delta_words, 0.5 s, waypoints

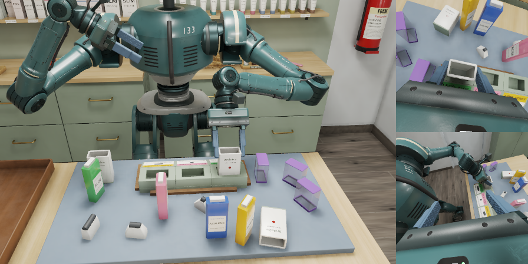R -167 279 879, 82 57 9, 11 0 -99, 108. L 84 519 736, 4 78 -63, -100 0 -7, 60. Base. Camera 640, 0 52 85, 100 0 0

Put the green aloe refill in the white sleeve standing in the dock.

R left 26 up 10 near 52 cw 16 tipleft 5 close 63 L down 1 open 20 B500500500
